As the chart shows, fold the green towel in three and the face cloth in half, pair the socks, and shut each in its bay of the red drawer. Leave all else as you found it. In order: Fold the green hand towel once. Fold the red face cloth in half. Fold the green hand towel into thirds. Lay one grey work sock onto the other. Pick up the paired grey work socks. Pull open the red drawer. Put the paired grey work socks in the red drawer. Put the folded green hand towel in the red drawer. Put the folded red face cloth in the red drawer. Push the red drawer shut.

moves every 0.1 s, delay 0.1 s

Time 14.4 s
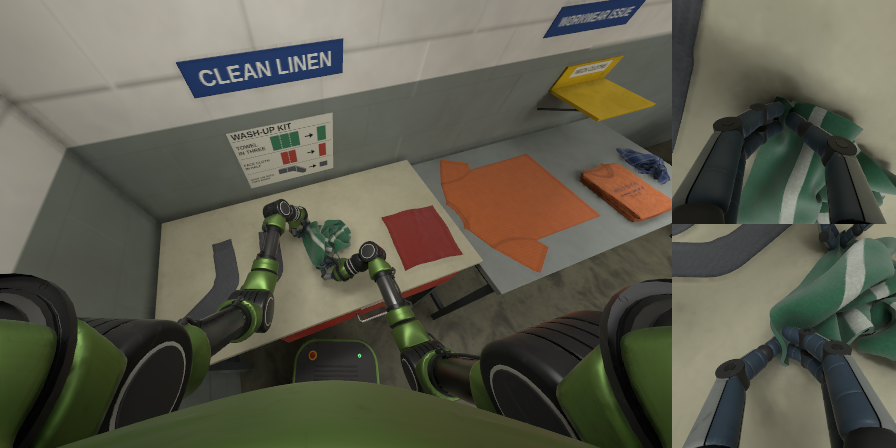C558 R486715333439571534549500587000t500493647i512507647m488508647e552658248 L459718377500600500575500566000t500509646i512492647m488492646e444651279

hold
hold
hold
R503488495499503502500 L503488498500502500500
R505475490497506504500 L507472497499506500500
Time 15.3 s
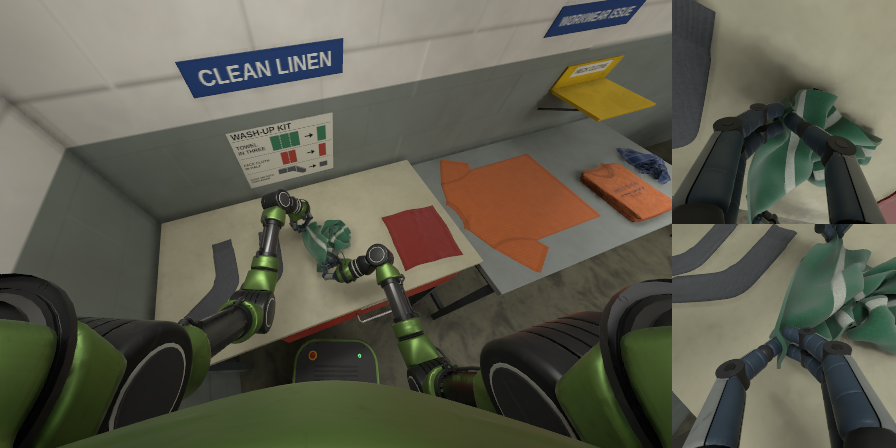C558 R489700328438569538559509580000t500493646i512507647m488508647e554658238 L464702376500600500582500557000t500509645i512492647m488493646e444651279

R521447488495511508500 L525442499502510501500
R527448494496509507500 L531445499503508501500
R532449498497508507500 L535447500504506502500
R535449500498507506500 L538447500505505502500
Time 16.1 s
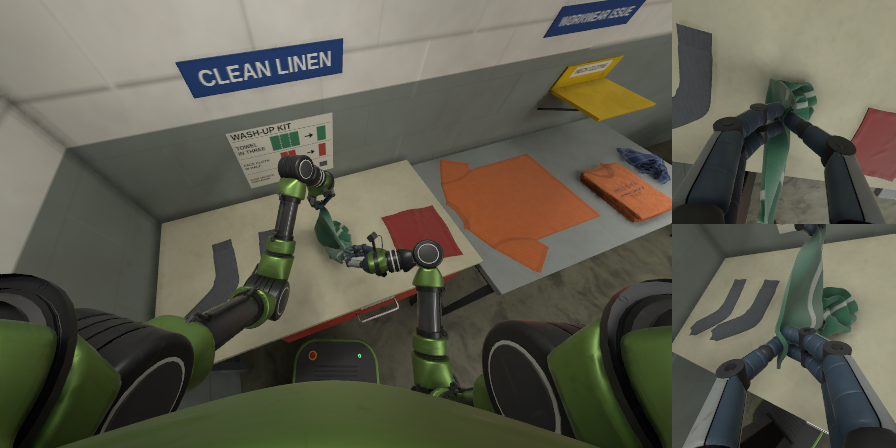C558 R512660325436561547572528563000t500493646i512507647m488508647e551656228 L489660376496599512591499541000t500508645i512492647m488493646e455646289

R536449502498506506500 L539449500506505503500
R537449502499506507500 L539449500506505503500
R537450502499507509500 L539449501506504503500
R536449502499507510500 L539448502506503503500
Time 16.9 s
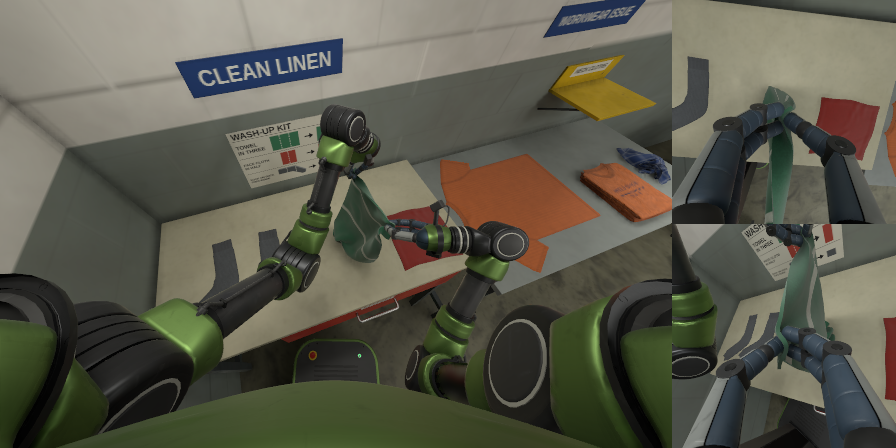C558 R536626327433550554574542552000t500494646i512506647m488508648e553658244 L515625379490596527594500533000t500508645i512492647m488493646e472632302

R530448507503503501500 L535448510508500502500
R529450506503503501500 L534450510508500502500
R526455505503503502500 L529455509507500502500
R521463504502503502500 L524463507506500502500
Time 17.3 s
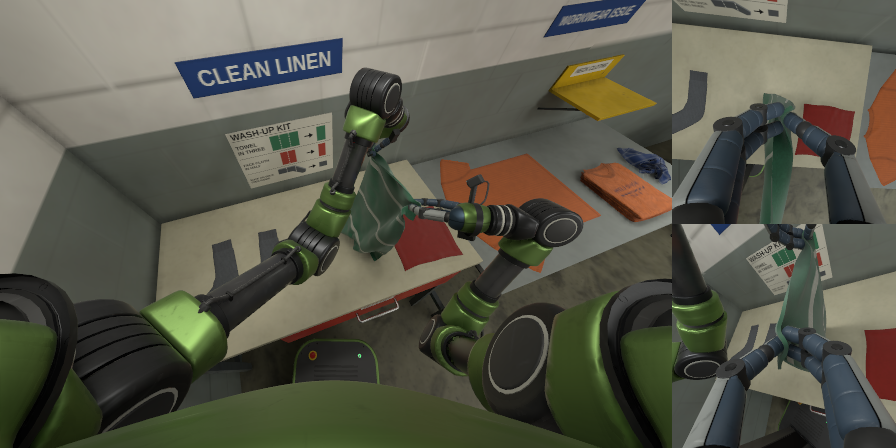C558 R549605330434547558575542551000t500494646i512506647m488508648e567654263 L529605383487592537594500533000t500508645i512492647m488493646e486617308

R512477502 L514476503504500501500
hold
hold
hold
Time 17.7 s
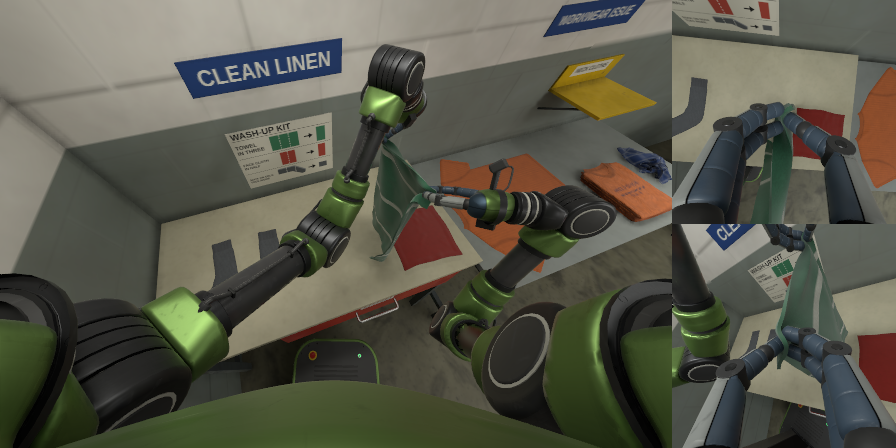C558 R552600331434546560576543550000t500494646i512506647m488508648e571652268 L533599384486591540594500533000t500508645i512492647m488493646e489612309

R498499498
hold
hold
R499499498
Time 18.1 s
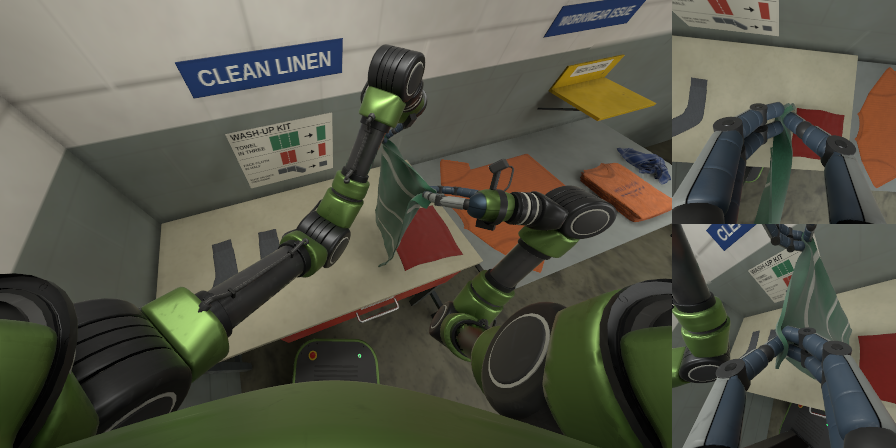C558 R552600331435546560576543550000t500494646i512506647m488508648e572652268 L533599384486591540594500533000t500508645i512492647m488493646e490612309

R498499497 L498499499
L497499499
hold
hold
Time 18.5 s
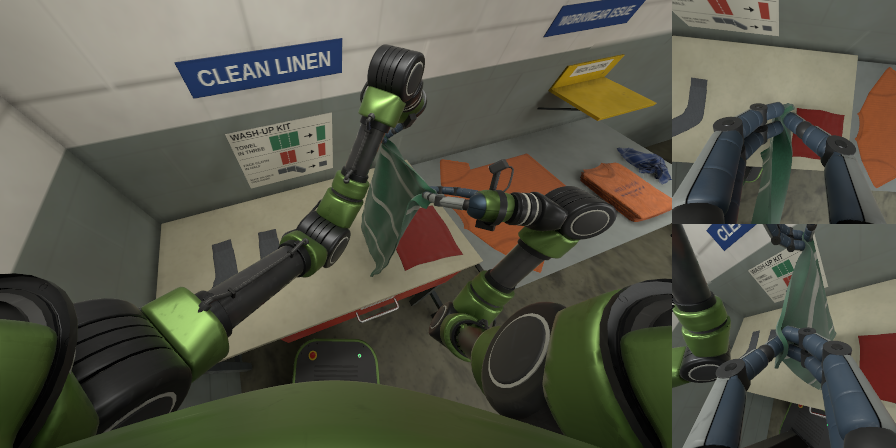C558 R552600331435546560576543550000t500494646i512506647m488508648e571652267 L533599385486591540594500533000t500508645i512492647m488493646e490612309

hold
hold
hold
hold
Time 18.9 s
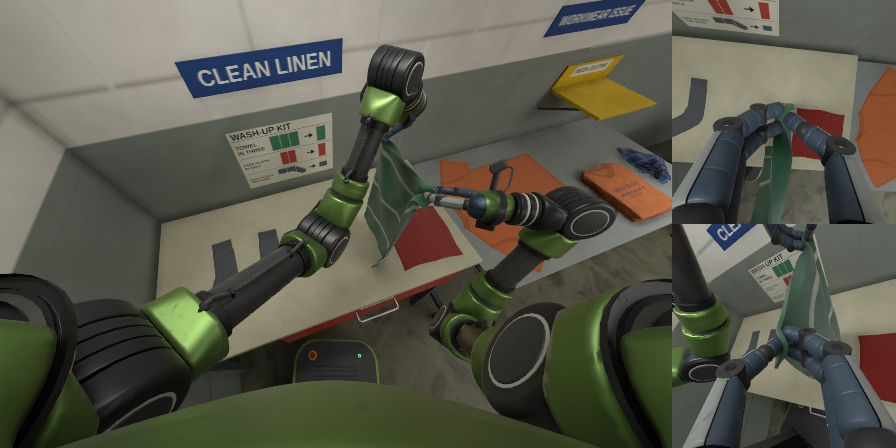C558 R552600331435546560576543550000t500494646i512506647m488508647e571652267 L533599385486591540594500533000t500508645i512492647m488493646e489612309

hold
hold
hold
hold
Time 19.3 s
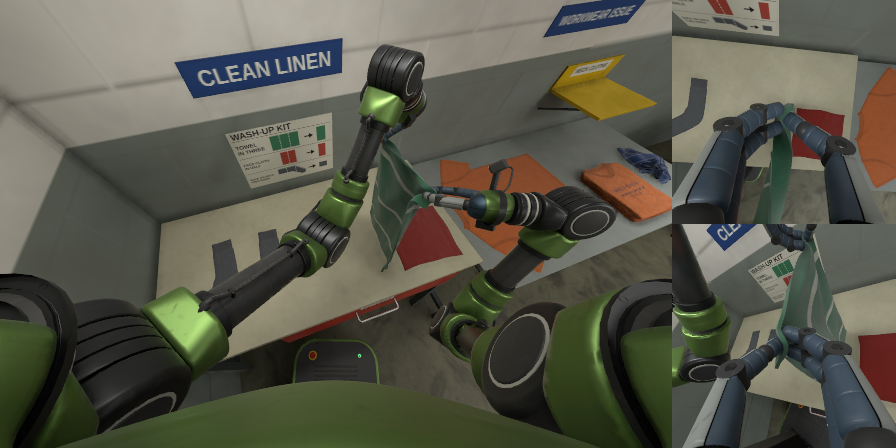C558 R552600331435546560576543550000t500494646i512506647m488508648e571652267 L533599385486591540594500533000t500508645i512492647m488493646e490612309

hold
hold
hold
hold
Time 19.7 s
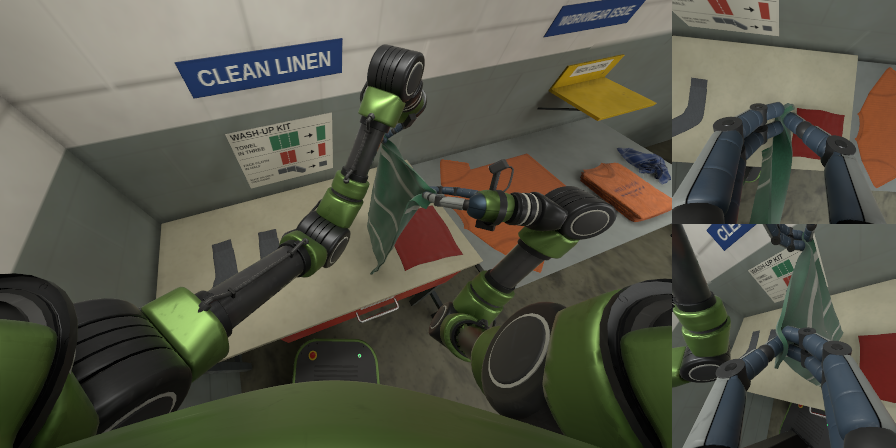C558 R552600331435546560576543550000t500494646i512507647m488508648e571652267 L533599385486591540594500533000t500508645i512492647m488493646e490612309

hold
hold
hold
hold
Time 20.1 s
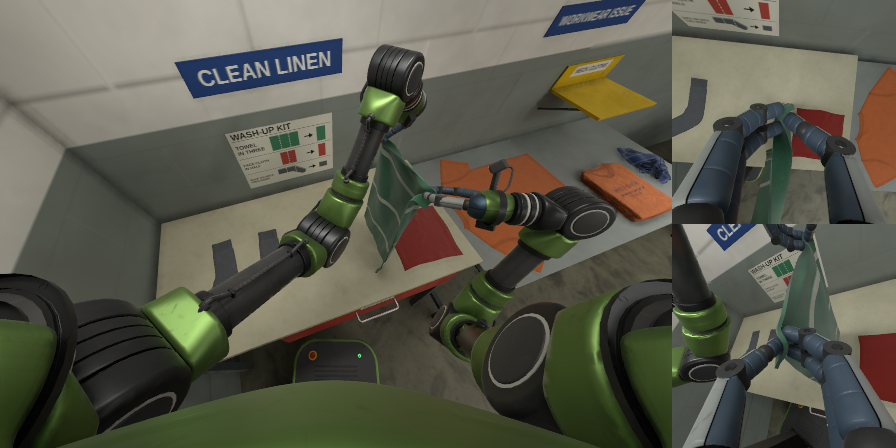C558 R552600331435546560576543550000t500494646i512507647m488508648e571652267 L533599385486591540594500533000t500508645i512492647m488493646e490612309

hold
hold
hold
hold
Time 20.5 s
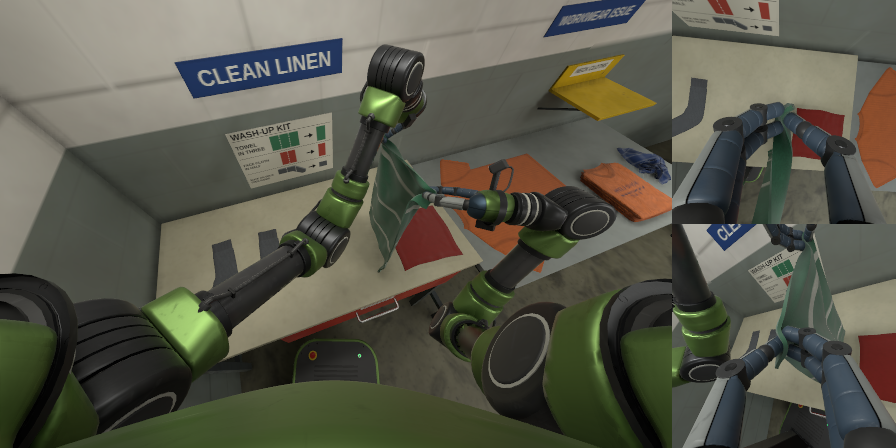C558 R552600331435546560576543550000t500494646i512507647m488508648e571652267 L533599385486591540594500533000t500508645i512492647m488493646e490612309

hold
hold
hold
hold
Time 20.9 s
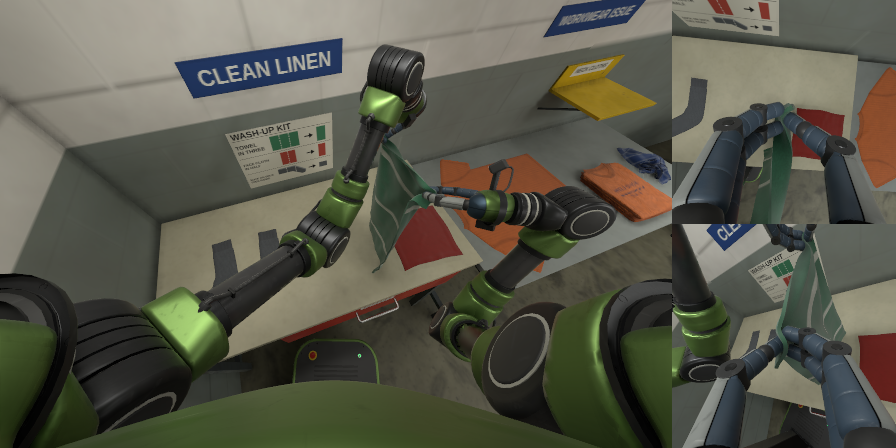C558 R552600331435546560576543550000t500494646i512507647m488508648e571652267 L533599385486591540594500533000t500508645i512492647m488493646e490612309

hold
hold
hold
hold
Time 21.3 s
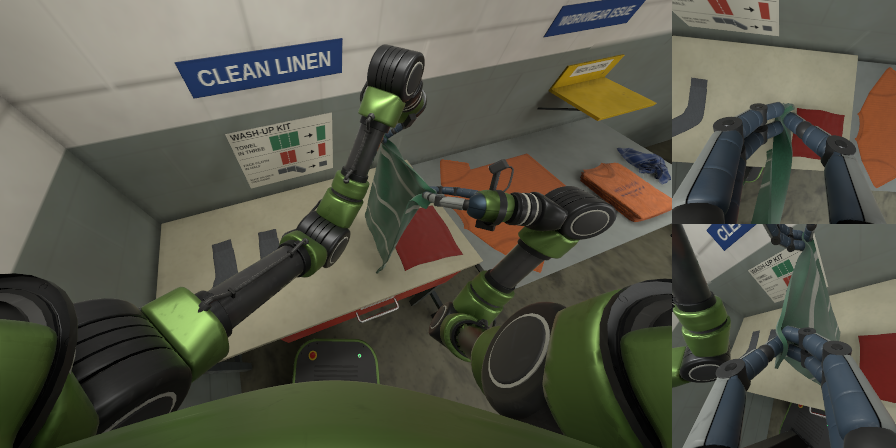C558 R552600331435546560576543550000t500494646i512507647m488508648e571652267 L533599385486591540594500533000t500508645i512492647m488493646e490612309

hold
hold
hold
hold
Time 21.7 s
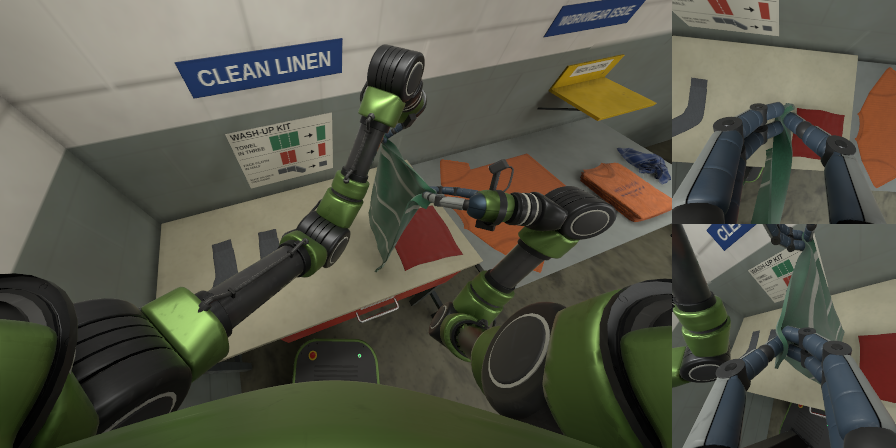C558 R552600331435546560576543550000t500494646i512507647m488508648e571652267 L533599385486591540594500533000t500508645i512492647m488493646e490612309

R497500498 L497501498
R489506496499499500500 L489507496
R479513494498499500500 L479514493
R468521491497499500500 L468522490
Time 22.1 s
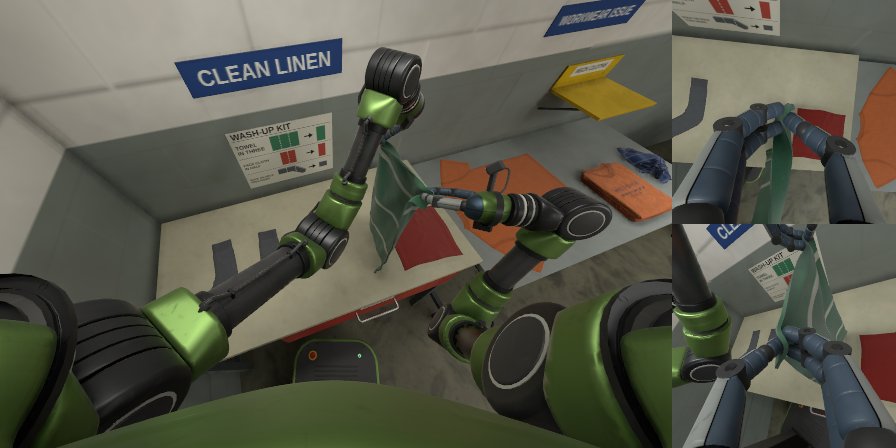C558 R550601330434547559575543550000t500494646i512506647m488508648e570653267 L531601384486591540594500533000t500508645i512492647m488493646e489614309

R460526489496499501500 L460527487499501500500
R455530486495498503500 L455531485496501499500
R453532484494498506500 L453532484494500498500
R453532483495498508500 L452532484493500498500
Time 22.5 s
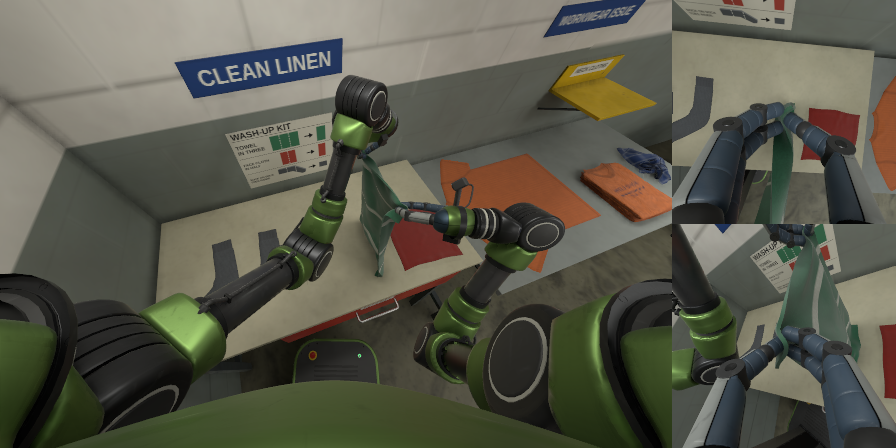C558 R536611327432548555573547549000t500494646i512506647m488508648e560656256 L517611380488592538595500532000t500508645i512492647m488493646e480624306

R453532482496498507500 L452532483492500498500
R453532482497498505500 L452532483492500498500
R453532482497499503500 L452532483492500497500
R453532482496499500500 L452532483492500497500
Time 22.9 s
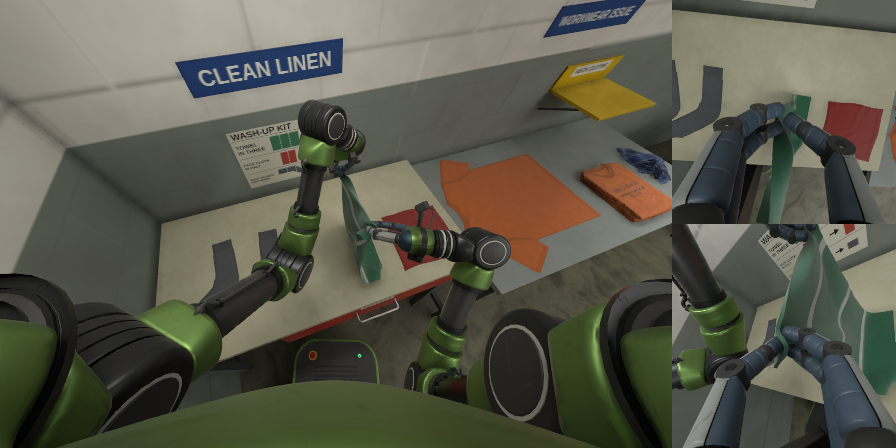C558 R519623321427545551568556548000t500494646i512506647m488508648e550657236 L500623374490595529595500532000t500508645i512492647m488493646e468634301

R452532482495499497500 L452531483492500497500
R452531483494498494500 L452531483492500498500
R453531483493498491500 L452531484492500498500
R454529484492499487500 L453531484492500498500
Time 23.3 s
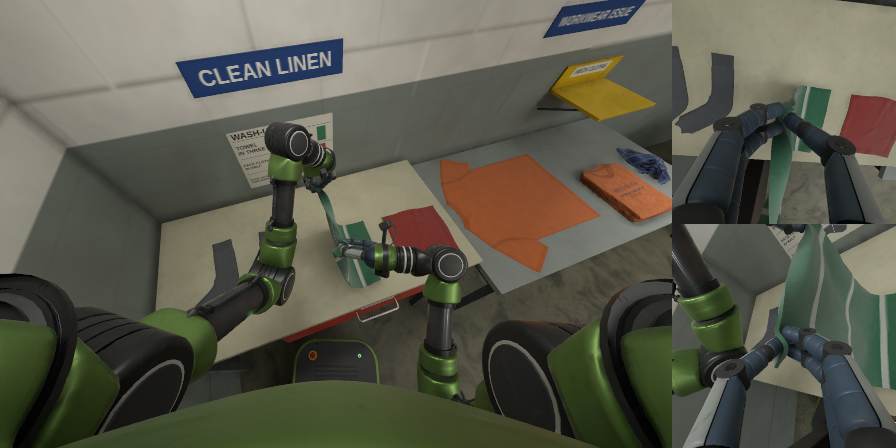C558 R502635315429552547570556545000t500494646i512506647m488508648e552655221 L483635368494598520595500532000t500508645i512492647m488493646e457642295

R454528484492499484500 L454530484493500498500
R454527484494499482500t500525485 L455530484493500498500
R453527483496499482500 L455529484493499498500
R453528483496500485500 L454530484494499497500
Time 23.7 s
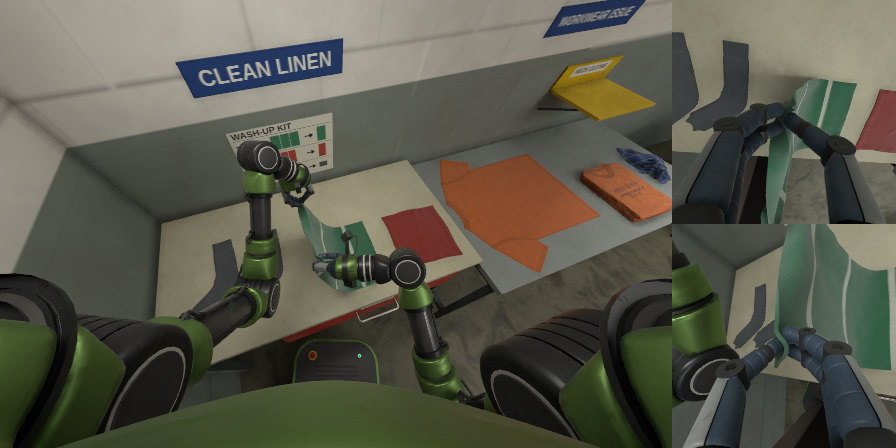C558 R485646310440569541580544541000t500494646i512506647m488508648e560655222 L466646363497599511595500532000t500508645i512492647m488493646e447647288

R453528484497500488500 L454529484495500497500
R458525485497500491500 L459527485496500497500
R464520487497500494500 L467522487498500498500
R478512492 L480513491
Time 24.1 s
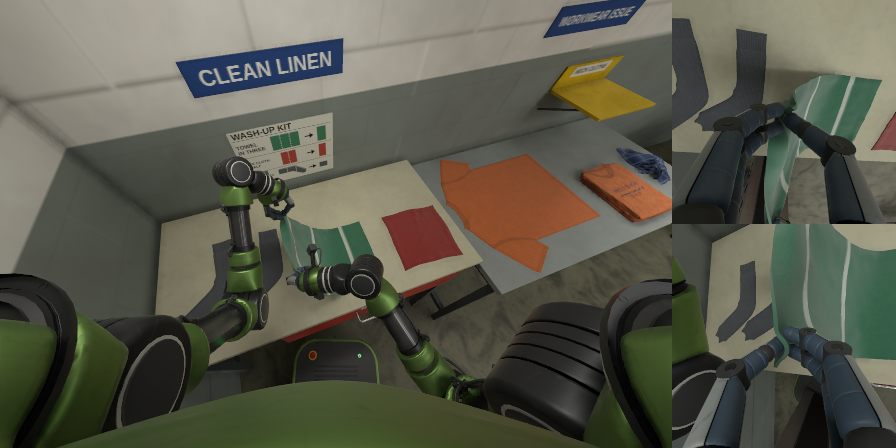C558 R470657304452579538586533540000t500494646i512507647m488508648e563656231 L451657358501600505595498532000t500508645i512492647m488493646e441651280

R490505496 L491505495500500499500
hold
hold
hold
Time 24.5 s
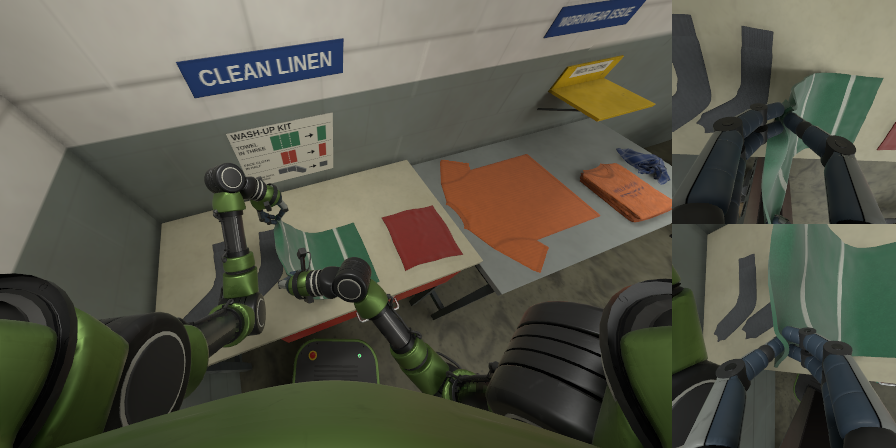C558 R466659303453581536586532539000t500494646i512507647m488508648e562657234 L447659356502600505595497532000t500508645i512492647m488493646e439652277

L501499499500500501500
hold
R500500499
R501500499
hold
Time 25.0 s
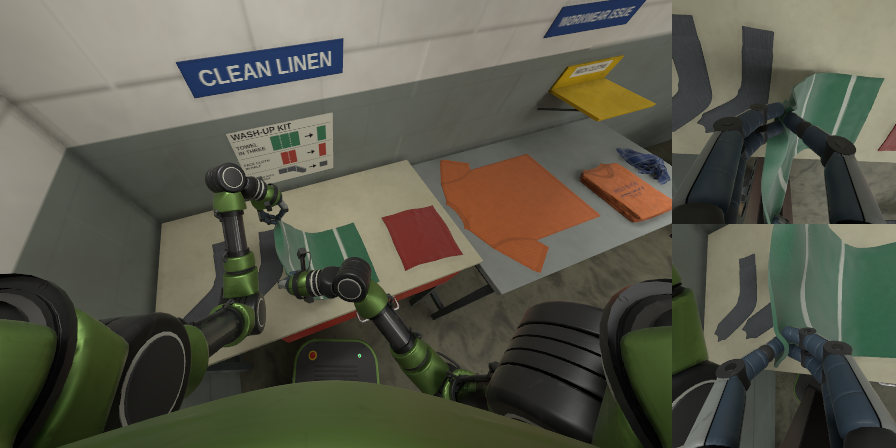C558 R466659303453580536586533539000t500494646i512507647m488508648e562657234 L447659356501600504595497532000t500508645i512492647m488493646e439652277

hold
hold
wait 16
R512502504499500499500 L512502504499500500500
R525504510499500498500 L525505510
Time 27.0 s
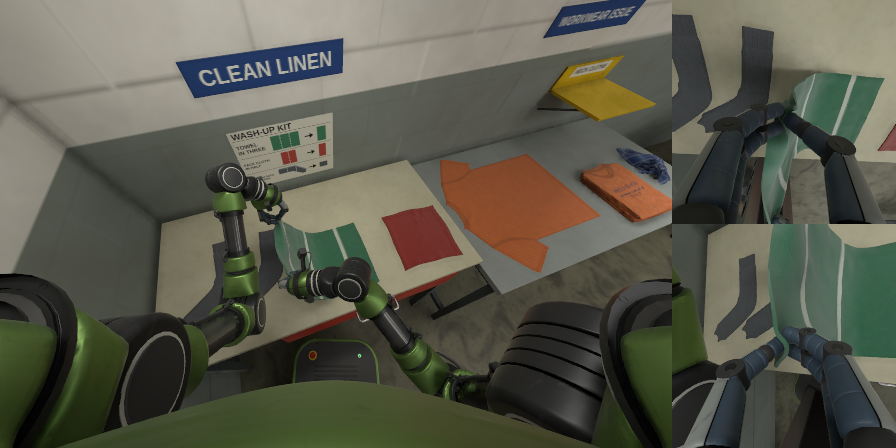C558 R466659303453581536586533539000t500494646i512506647m488508648e562657234 L447659356501600504595497532000t500508645i512492647m488493646e439652277

R539506516500500497500 L539508516499500500500
R547508519500500497500 L547510519499500500500
R551509520500501496500 L552511520499500500500
R552509521499501496500 L553511521499500501500
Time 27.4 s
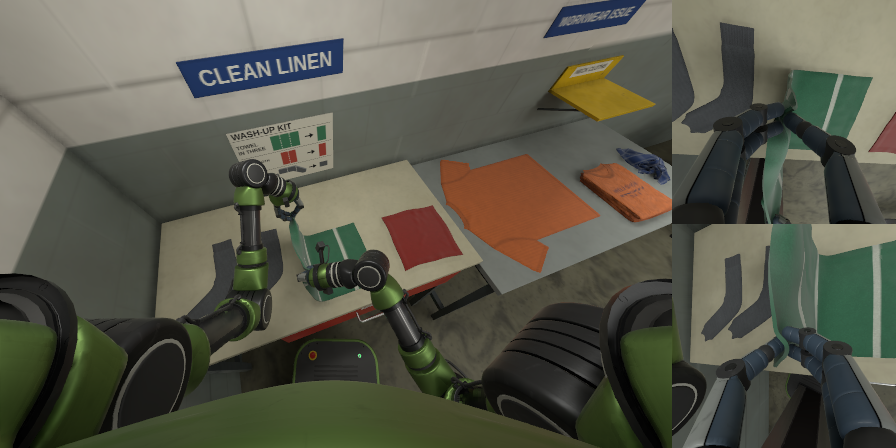C558 R482662310456582536587530539000t500494646i512506647m488508648e562656229 L464663363501600502595498532000t500508645i512492647m488493646e444650281

R552510521499501496500 L553511521499500501500
R552510521500501496500 L553512521499500500500
R552512520500501495500 L553513520
R552513520499501495500 L552515519
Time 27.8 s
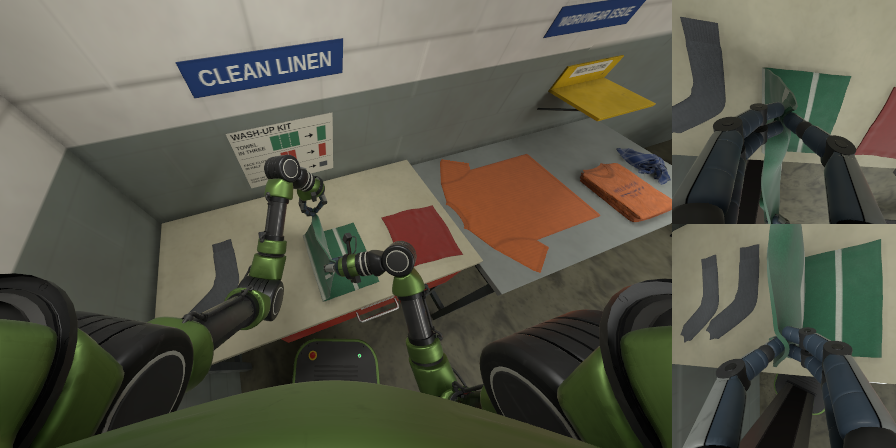C558 R501666318460584536589526538000t500494646i512507647m488508648e557656227 L483668371500600500595500532000t500508645i512492647m488493646e451647288

R552515519499501494500 L552516518500500500500
R552516518499501494500 L552518518
R552517518500501494500 L553518517
R552517518500501494500 L552519517
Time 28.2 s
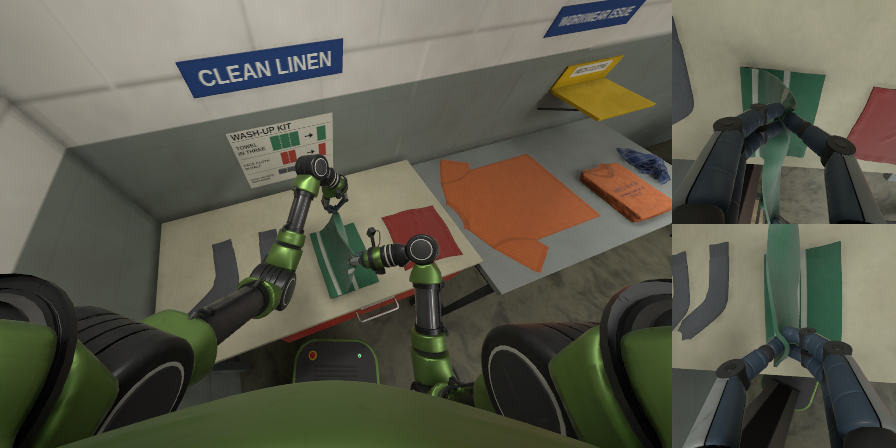C558 R518671324464587535590522537000t500494646i512507647m488508648e553657229 L500673377499600499595501532000t500508645i512492647m488493646e457643292

R550516517501501494500 L551517516
R548514516503502493500 L548515516
R545510515506502492500 L545511515
R541507513507503490500 L541508514
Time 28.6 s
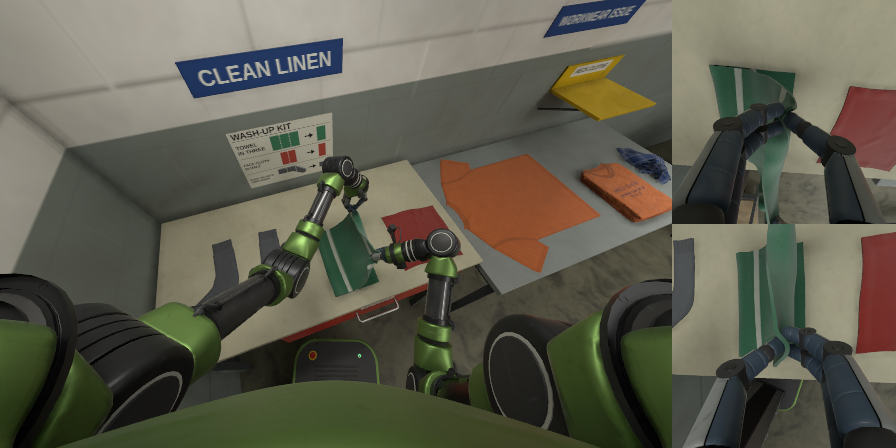C558 R536677330471588538592515536000t500494646i512507647m488508648e551657235 L518680383499600499595501532000t500508645i512492647m488493646e466637299

R534505510507502490500 L535505511
R526504508506502492500 L526504508
R511505503502502494500 L510505503
R495508498498502495500 L495508498
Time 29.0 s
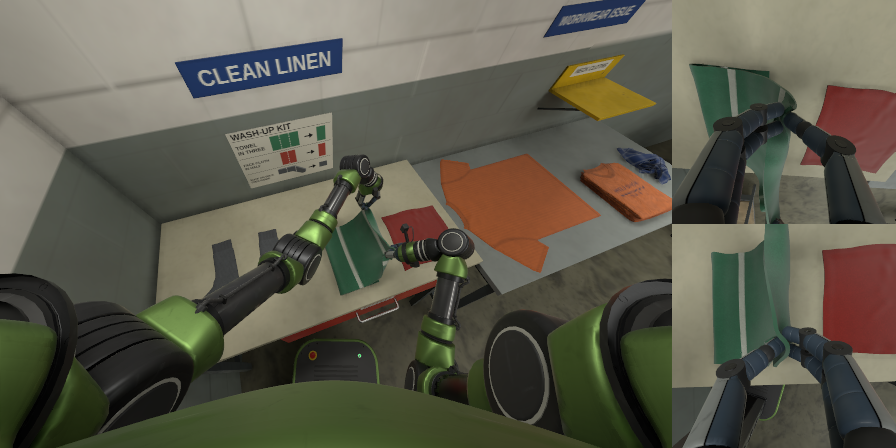C558 R548679334481587545594503535000t500494646i512507647m488508648e550657237 L530682387499600499595501532000t500508645i512492647m488493646e473629305

R478513493493501494500 L479513492
R466518488489501494500 L467517487
R458522486489501493500 L459521484500500499500
R455524484492501492500 L456522484
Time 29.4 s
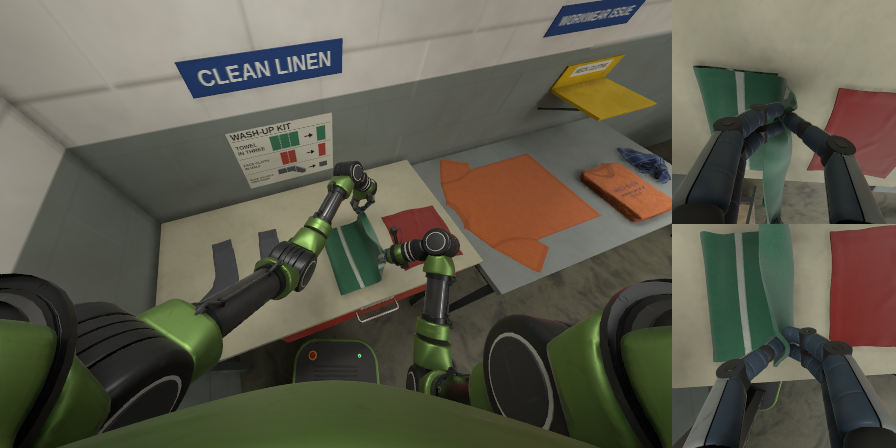C558 R539686331489593535595499533000t500494646i512507647m488509648e552657235 L521688384500600500595500532000t500508645i512492647m488493646e468636300

R455526484495502490500 L456524484
R457528484497502489500 L457526484
R459531484498502488500 L460529485
R461533485498502487500 L462531486
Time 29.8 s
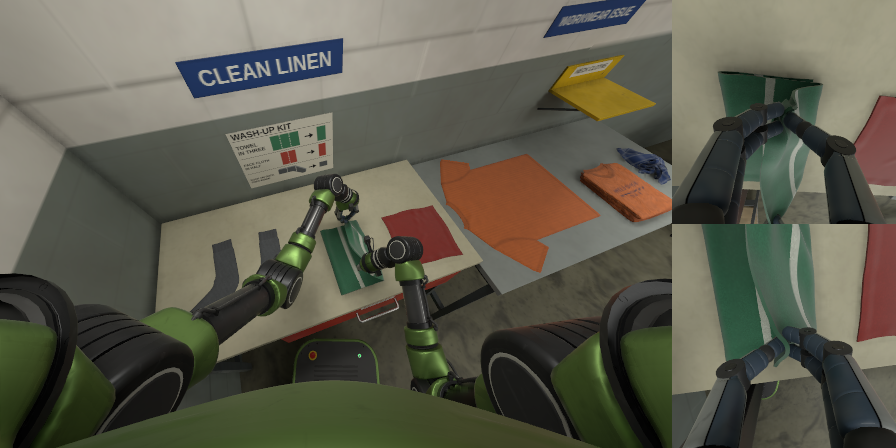C558 R524696326503595530594487531000t500495646i512507647m488509648e555657231 L506698379501600500595500532000t500508645i512492647m488493646e459643292

R464533487498502487500 L465531487
R466531488498502488500 L468530488
R470527489499501489500 L471527489
R474523490500501491500 L475523490
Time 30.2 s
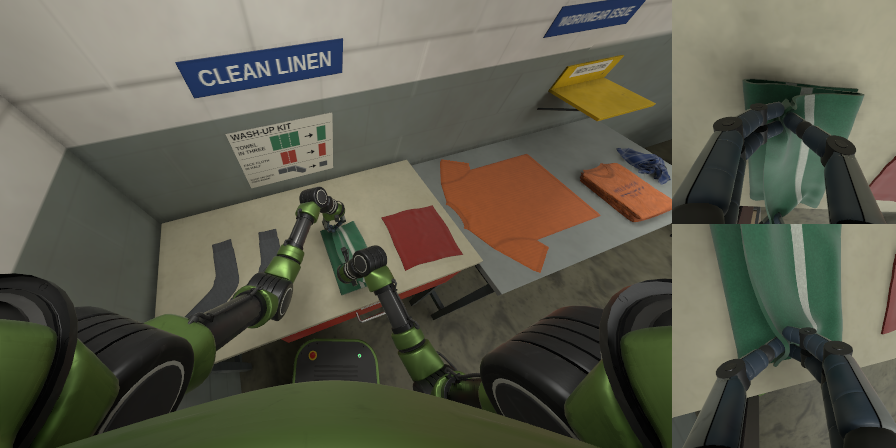C558 R513707322518594527592474529000t500495646i512507647m488509648e557657234 L495708375501600500595500532000t500508645i512492647m488493646e455647287

R479518492500501493500 L479518491
R483514493500501496500 L484513493
R489508495500500498500 L490508495
L495503498
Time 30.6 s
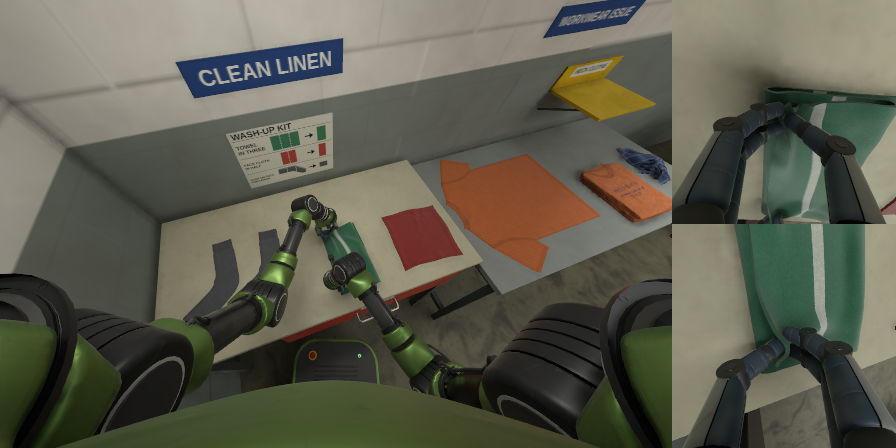C558 R506713320526593527590466528000t500495646i512507647m488509648e557658238 L488715373501600500595500532000t500508645i512492647m488493646e452649284

hold
L500500499
hold
Rt500524486m500479489 Lt500477487i500519491
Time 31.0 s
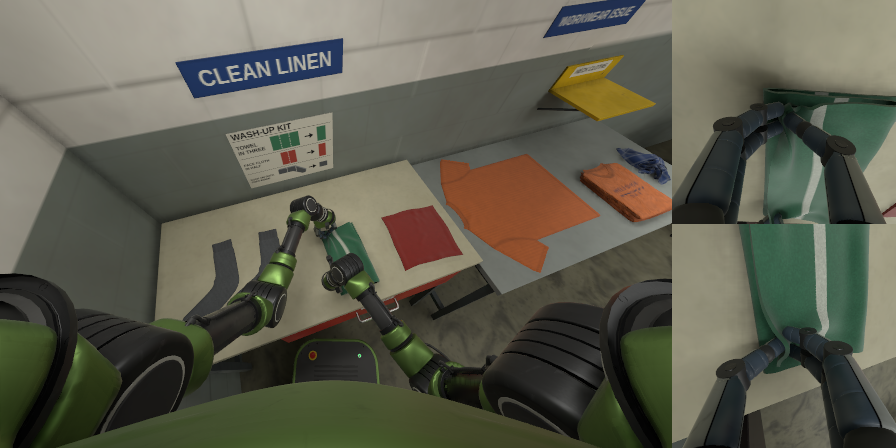C558 R505714319526593527590466528000t500495646i512507647m488509648e556658239 L487715373500600500595500532000t500508645i512492647m488493646e451649283

R500500499t500515491i500488494m500487492 Lt500486492i500511494m500510495
Rt500496498i500504498m500502497 Lt500502498i500497498m500495499
Rt500483500i500514500m500513499 Lt500514500i500487500m500485500
Rt500481501i500516501m500515500 Lt500516501i500485501m500484501
Rt500484501i500516501m500515500 Lt500516501m500487501
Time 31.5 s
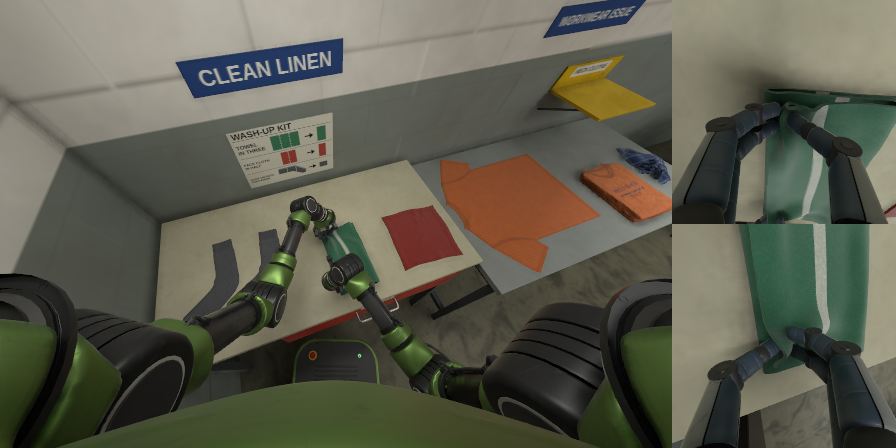C558 R505714319526593527590466528019t500481645i512518647m488518647e556658239 L487715372500600500595500532020t500519645i512482646m488482646e451649283

Rt500494500i500511500m500510499 Lt500511500i500495500m500495500
Rt500499500 Lt500507500m500499500
R500498499m500503500 L500497499
R499489499i500501500m500501500 L499487498t500501501
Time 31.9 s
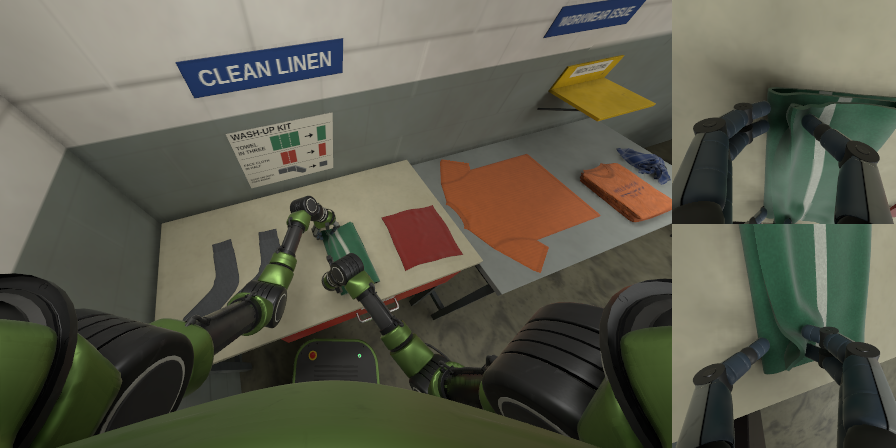C558 R505714319526593527590466528035t500475645i512528647m488528646e556658239 L487715372500600500595500532035t500529645i512477647m488477647e451649283

R498478497499500501500i500499500m500499500 L498475497t500497500
R502470493497501503500i500498500m500498501 L501467494t500495500
R508467489495501505500i500497500m500497501 L507465490t500495500
R518470484491501508500i500497500m500497500 L517470486500501500500
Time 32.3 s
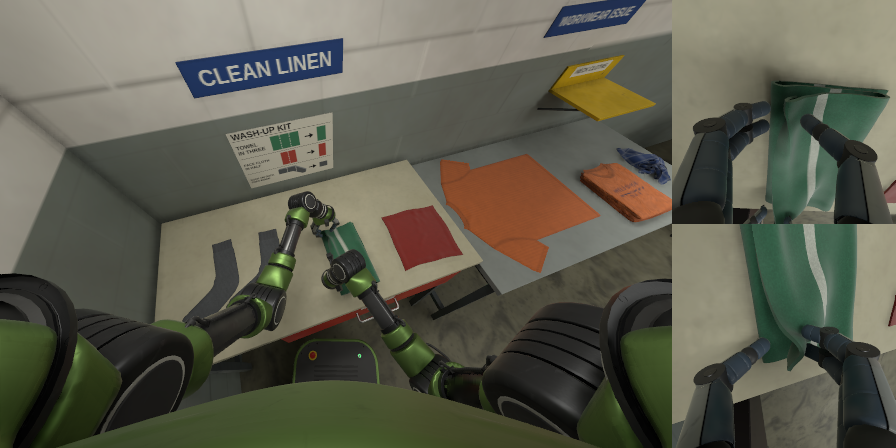C558 R505706318524594525591469528034t500476645i512527647m488527647e556658238 L487706371500600500595500532032t500526645i512477647m488477647e451650281

R525475480489501511500i500497500m500497500 L526475483
R531479478487502513500i500497500m500497500 L530481481500501501500
R532481478487502513500 L531484481500501501500
R528484480488501511500 L528486483
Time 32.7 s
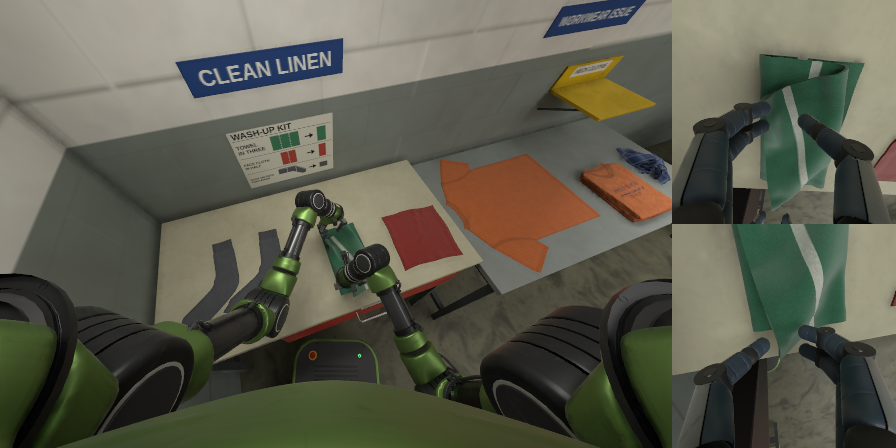C558 R514697311511599512594486530030t500476645i512523646m488523647e558657233 L496698366500600500595500531030t500524646i512477647m488477647e453651278

R522487484490501509500 L523488486500501500500
R514493489493501505500 L514493491
R506496495
R501499498499500500500
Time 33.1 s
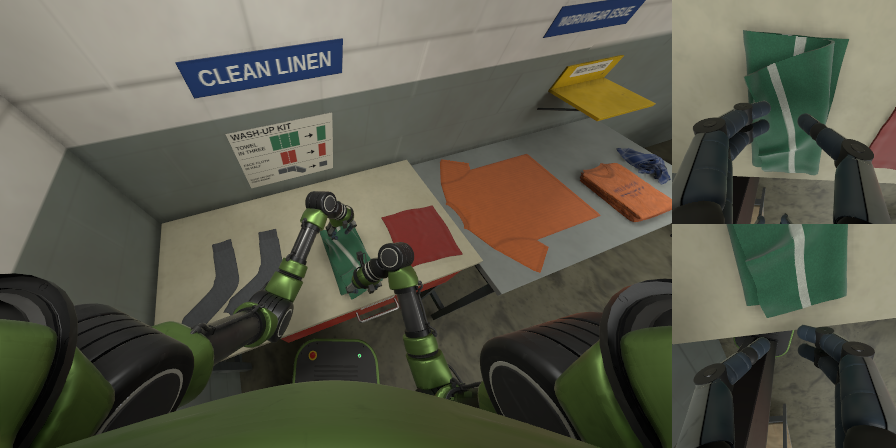C558 R521693306500600500596500530030t500476645i512523646m488523647e556656228 L503694361499600500595500530030t500524646i512477647m488477647e455651277

hold
hold
hold
B503495500
B508486499
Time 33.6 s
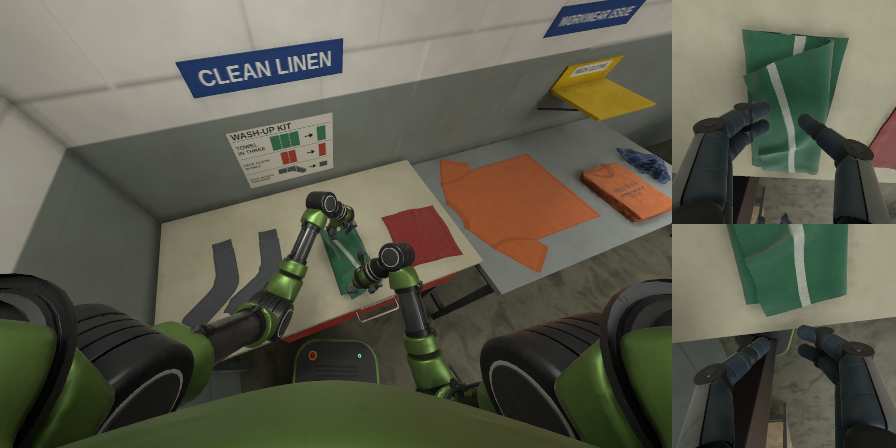C558 R521693305500600500595500530030t500476645i512523646m488523647e556656228 L504694361500600500595500530030t500524646i512477647m488477647e455651276

B513476498
B517468497
B522460497
B526453497
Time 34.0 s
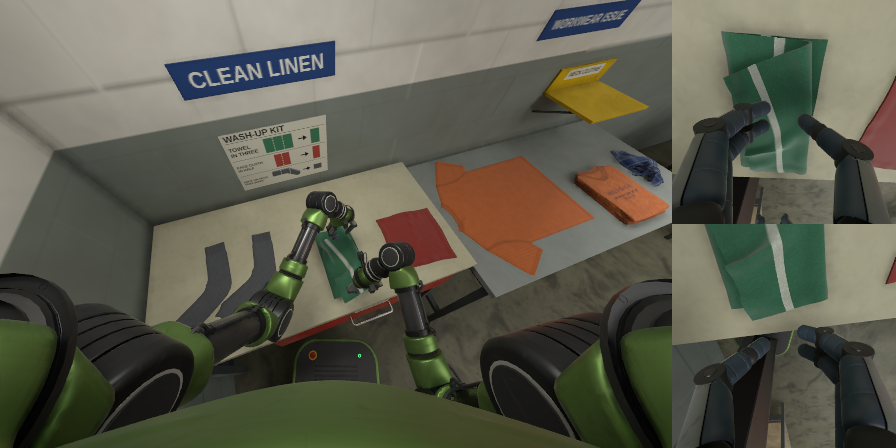C558 R522693306501600500595499530030t500476645i512523646m488522647e558657229 L505694362500600500595500530030t500524646i512477647m488477647e457651277

B529447496
B530444496
L500499499 B531443496
B531443496
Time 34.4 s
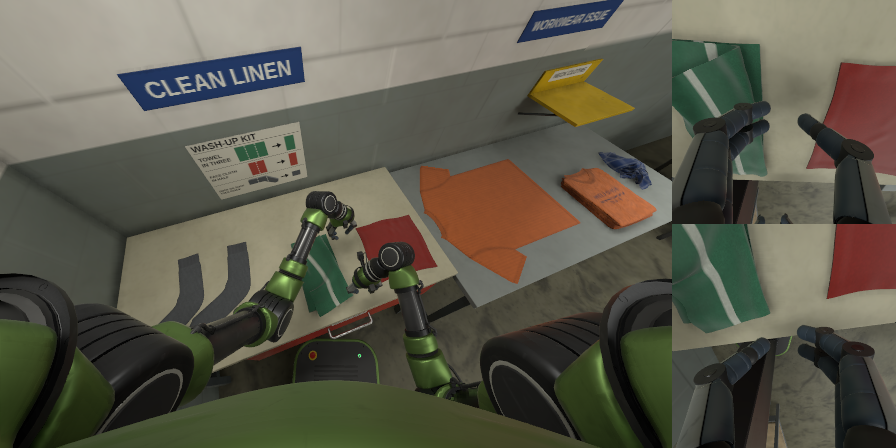C558 R521693306500600500596500530030t500476645i512523646m488522647e560656230 L504694361500600500595500530030t500524646i512477647m488477647e459651278

B531444496
B529447496
B526452496
B522459497
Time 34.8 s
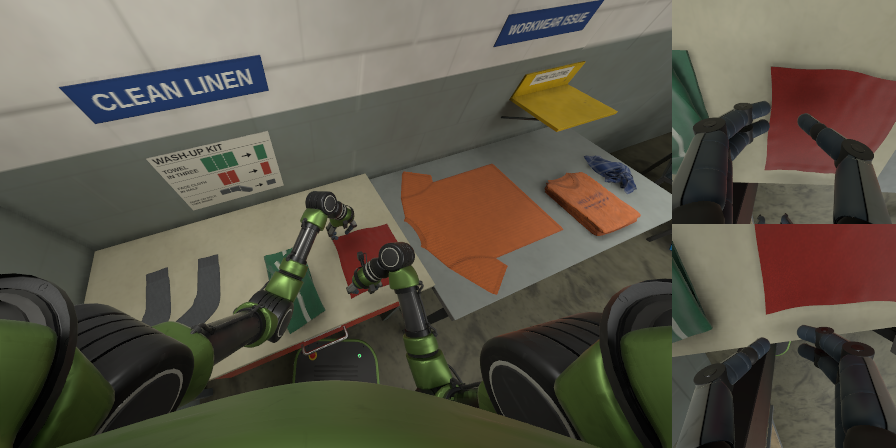C558 R521693305500600500595500530030t500476645i512523646m488522647e558656229 L503694361499600500595501530030t500524646i512477647m488477647e457651277

B518467497
B514475498
B509484499
hold
